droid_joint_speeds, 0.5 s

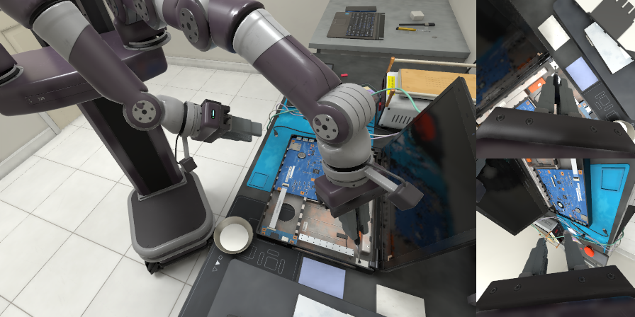R joints -43 55 17 75 122 38 154, 433 326 935, 14 86 -49, -60 -32 -73, 32. L joints 19 86 -6 33 0 47 158, 684 408 871, 32 11 -94, -3 -99 -13, 11. Torso joints 728. Camera 811 177 1291, -66 19 -73, 38 92 -10

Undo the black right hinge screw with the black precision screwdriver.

[0.00, 0.00, 0.00, 0.00, 0.00, 0.00, 0.00, 0.66, 0.00, -0.20, 0.09, 0.19, 0.00, -0.08, -1.43, 1.00, 0.000]
